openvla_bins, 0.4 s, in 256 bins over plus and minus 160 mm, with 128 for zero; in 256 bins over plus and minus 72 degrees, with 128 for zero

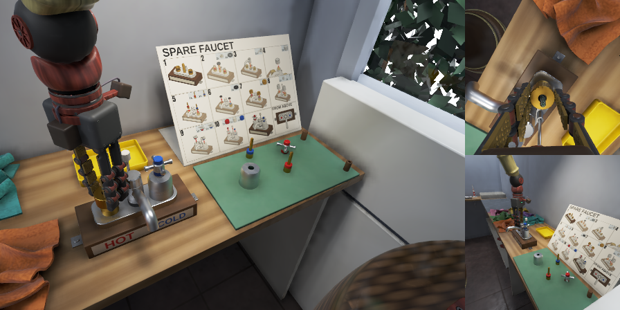R -231 63 500, -9 77 63, -92 -30 24, 39. Camera 1350, 9 -78 -62

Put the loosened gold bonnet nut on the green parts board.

130 107 111 128 128 128 57
